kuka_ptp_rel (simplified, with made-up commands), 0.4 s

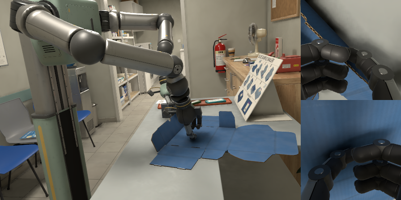R joints 68 22 -93 72 -53 -7 46, 596 -33 18, 12 34 -93, 2 94 34, 0, tips 0 1 144, 23 11 108, 0 11 108, -23 11 108. L joints 86 36 -118 112 -44 -23 103, 481 90 63, 23 -25 -94, -54 77 -34, 0, tips 0 0 145, 23 -11 108, 0 -11 108, -23 -11 108. Torso joints 829. Base. Camera 825 -963 393, -38 90 -22, 92 37 -10

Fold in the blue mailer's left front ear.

R: PTP_REL {A1 -0.11, A2 0.06, A3 0.10, A4 0.08, A5 0.06, A6 -0.24, A7 0.42}
R: GRIP(7.7)
R: SET_thumb({thumb_x 0.0, thumb_y -1.1, thumb_z 0.0})
L: PTP_REL {A1 3.54, A2 5.69, A3 -6.12, A4 -0.38, A5 4.36, A6 5.58, A7 -31.65}
